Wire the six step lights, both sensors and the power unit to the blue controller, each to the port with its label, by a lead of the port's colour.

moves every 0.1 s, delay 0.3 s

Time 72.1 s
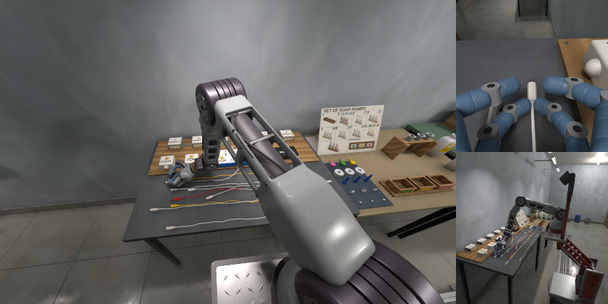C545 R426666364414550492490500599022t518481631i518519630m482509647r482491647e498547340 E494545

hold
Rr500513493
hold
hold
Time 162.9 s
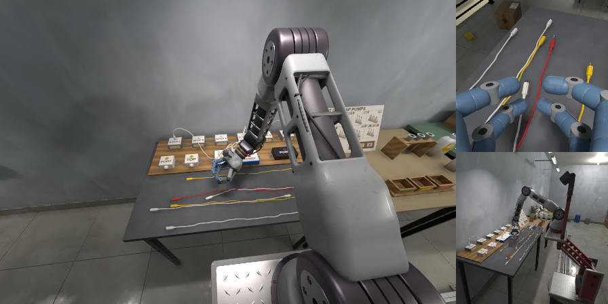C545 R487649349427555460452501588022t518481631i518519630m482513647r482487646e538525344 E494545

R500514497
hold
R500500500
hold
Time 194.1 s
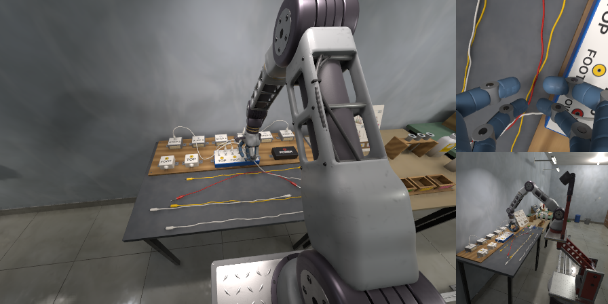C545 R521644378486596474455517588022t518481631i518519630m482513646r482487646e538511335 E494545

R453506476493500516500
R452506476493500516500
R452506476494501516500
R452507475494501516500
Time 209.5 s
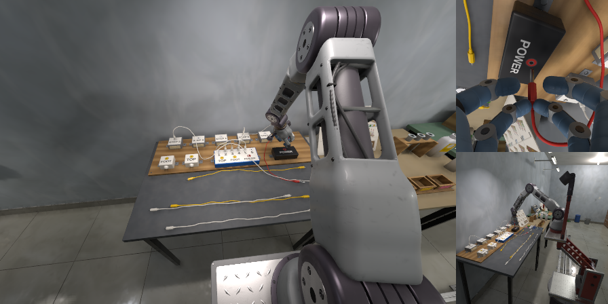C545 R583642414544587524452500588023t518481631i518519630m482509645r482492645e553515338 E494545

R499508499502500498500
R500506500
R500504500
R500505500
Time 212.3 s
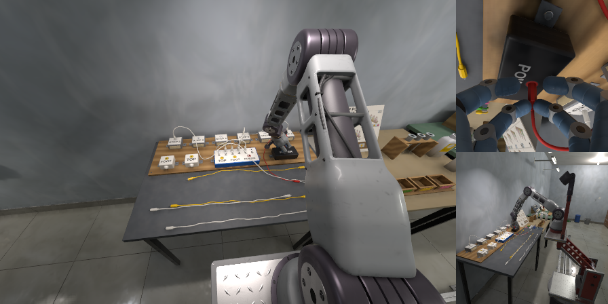C545 R583654413548584526452500588023t518481631i518519630m482509644r482491644e552523343 E494545

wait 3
Rm500507500r500493500
Rm500511499r500489499
Rm500510498r500490498
Rm500507501r500493501
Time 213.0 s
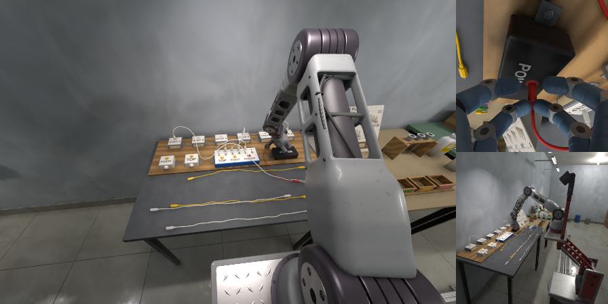C545 R583653413548584526452500588023t518481631i518519630m482509644r482491644e552523343 E494545

Rm500499502r500501502
Rm500495503r500504503
Rm500495502r500505502
hold
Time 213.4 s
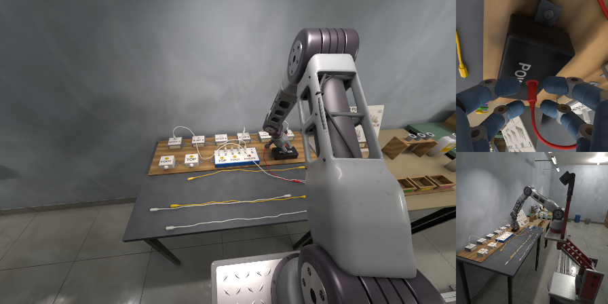C545 R583653413548584526452500588023t518481631i518519630m482519643r482482643e552523343 E494545

Rm500498501r500502501
hold
hold
hold
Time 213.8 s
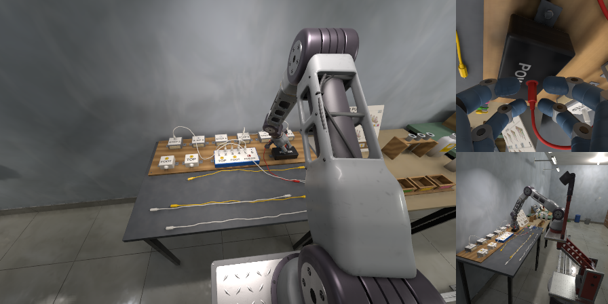C545 R583653413548584526452500588022t518481631i518519630m482513647r482486647e552523343 E494545

R496492498
R491482496
R487471494
R486465494499500500500
R489467494
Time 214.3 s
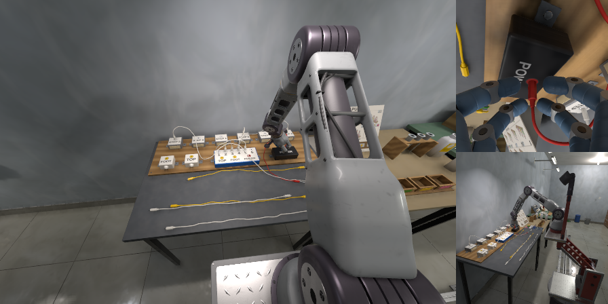C545 R581650413548584526452500588022t518481631i518519630m482513647r482487647e551520341 E494545

R495474494498499499500
R503480489495496497500
R510484484492493495500
R515493480489491494500
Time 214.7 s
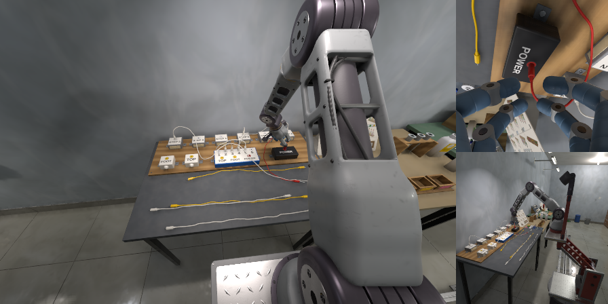C545 R577636410548584526452501588022t518481631i518519630m482513647r482487647e548510335 E494545

R518500478487490494500
R519504478486490494500
R519505478486490493500
R517506480487489494500
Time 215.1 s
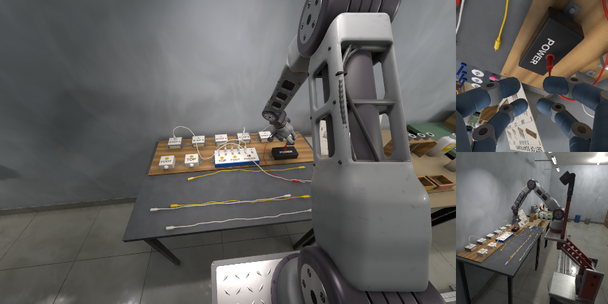C545 R583632401552583519441518579022t518481631i518519630m482513647r482487647e550506331 E494545

R515505482487489494500
R514505484487489495500
R512506486487489495500
R512505487487489495500
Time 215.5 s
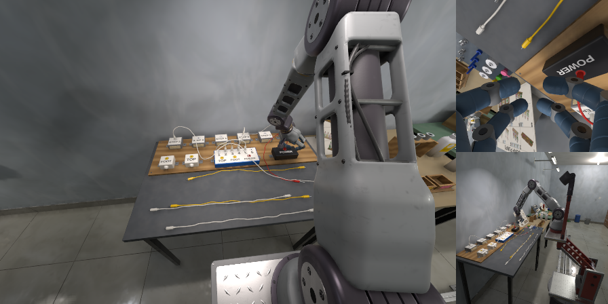C545 R590634392557581512433539563022t518481631i518519630m482513647r482487647e553506331 E494545

R511506488486489495500
R511506488486489496500
R510506489487488496500
R509505490487488496500
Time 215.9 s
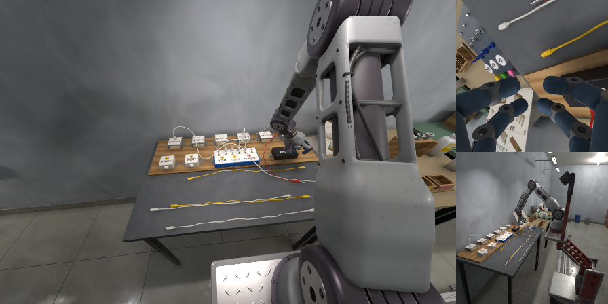C545 R596637386562578506427554541022t518481631i518519630m482513647r482487647e554508333 E494545

R509506491486489496500
R509506491486489496500
R508505492487489496500
R508505492487489497500
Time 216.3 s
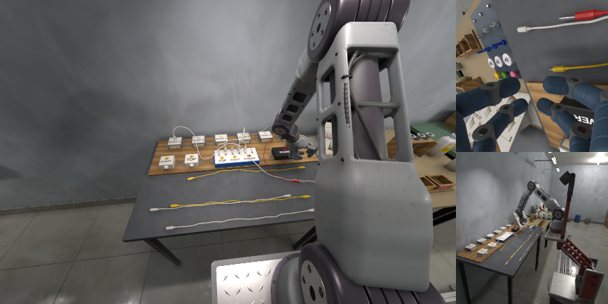C545 R600639382566575502425565516022t518481631i518519630m482513647r482487647e556510334 E494545

R508506492486488497500
R508505492486489497500
R507505493486489497500
R507506494486489497500
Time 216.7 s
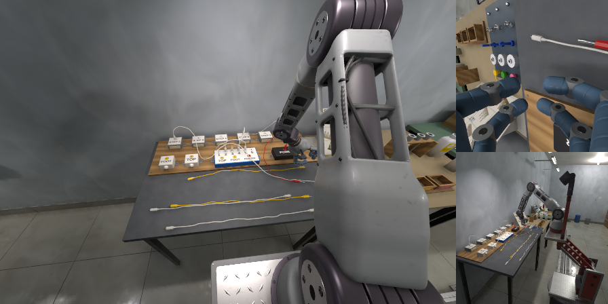C545 R604641378570572498428569489022t518481631i518519630m482513647r482487647e557512336 E494545

R507506494486489497500
R507505494486489497500
R507505494486489497500
R507505494486489498500
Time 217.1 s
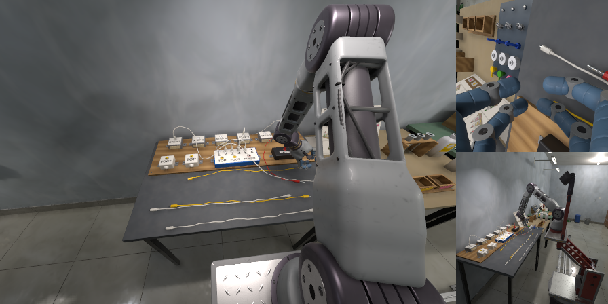C545 R607644375573568495436567463022t518481631i518519630m482513647r482487647e558516338 E494545

R506505494486490498500
R506505494485490498500
R506505495485489497500
R506505495486489498500
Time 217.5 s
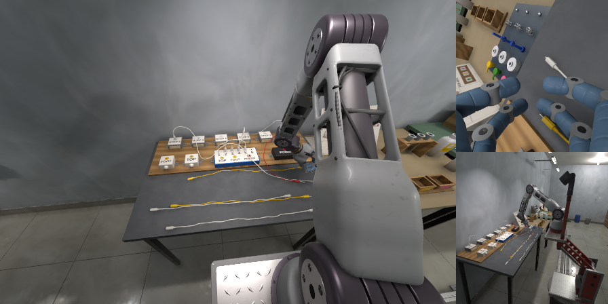C545 R610646373577564494446559440022t518481631i518519630m482513647r482487647e559519340 E494545

R506505495485490498500
R507505495485490498500
R506505495485490498500
R506504494485491498500
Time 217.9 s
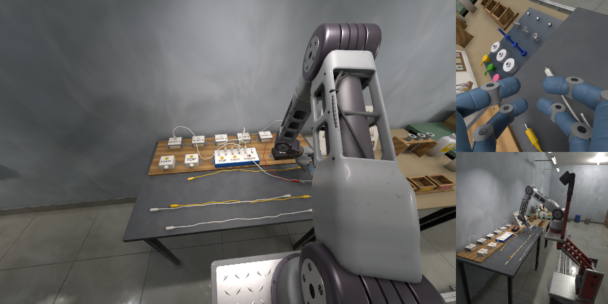C545 R613648370580560492459544420022t518481631i518519630m482513647r482487647e560522342 E494545

R505504495485491498500
R505505495485490498500
R506506495485490498500
R506510496485491498500
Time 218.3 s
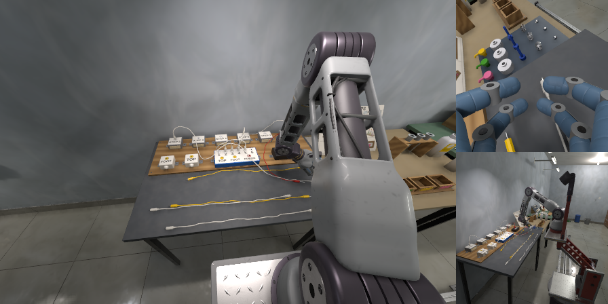C545 R616650368583555491473525407022t518481631i518519630m482513647r482487647e561526344 E494545

R505514496486492498500
R503518497491494499500
R501520498495497500500
R500513500
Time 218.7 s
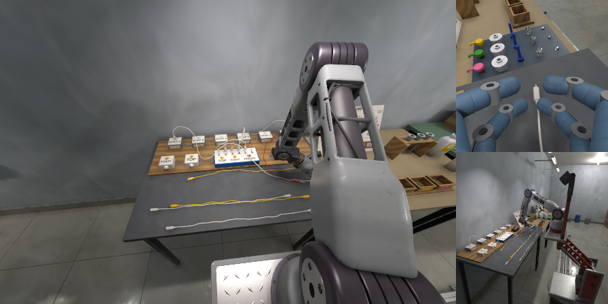C545 R618654366586550491487504401022t518481631i518519630m482513647r482487647e562531346 E494545

R500504500
hold
hold
R505505500
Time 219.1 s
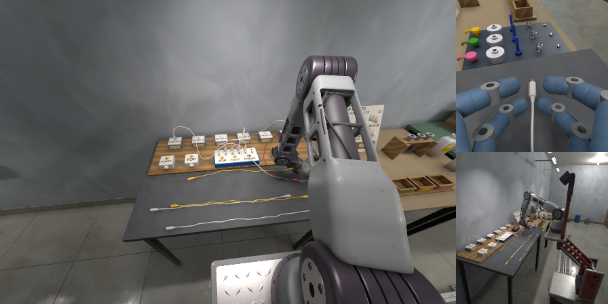C545 R619659366586550491489500401022t518481631i518519630m482513647r482487647e562536348 E494545

R510509499
R511512499501501500500
R508513499
R506513500
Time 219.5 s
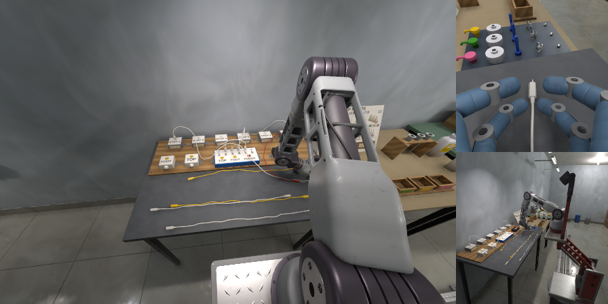C545 R621661365586550490489499401022t518481631i518519630m482513647r482487647e564538349 E494545

R504510500
R503505500
R502502499
hold
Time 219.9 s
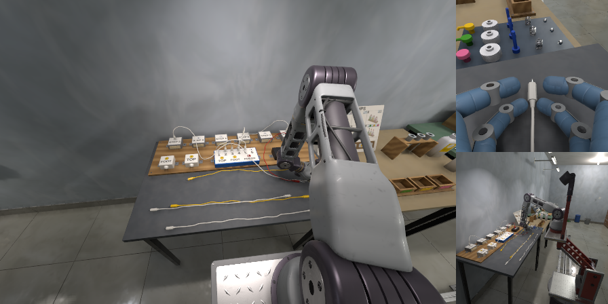C545 R624666365586550490488500401022t518481631i518519630m482513647r482487647e567543350 E494545

R501501500
hold
Rr500501500
Rm500494500r500507500
Rm500490500r500511499
Rm500489500r500512499
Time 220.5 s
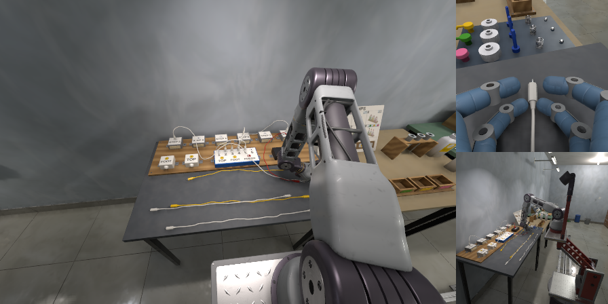C545 R625667365586550490488501401022t518481631i518519630m482513647r482487647e568543350 E494545

Rm500487499r500513498
R500501500m500486496r500513496
Rm500486493r500513493
Rm500491494r500509494
